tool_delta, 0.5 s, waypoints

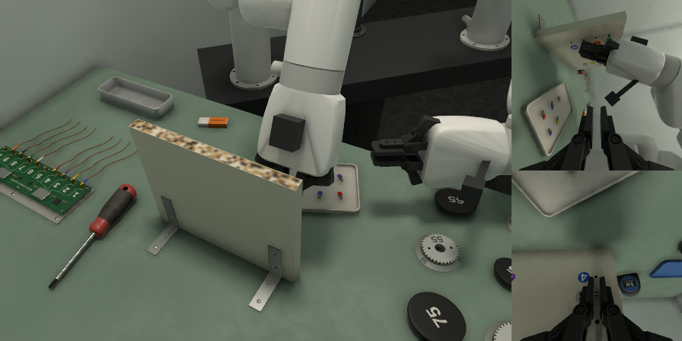R 18 424 368, -21 89 -41, 86 -3 -50, 7. L 173 423 446, -100 0 2, 0 -99 17, 10. Camera 1339, -4 71 71, 100 6 0

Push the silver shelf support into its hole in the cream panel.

R495500503500500500493 L500500500500500500500
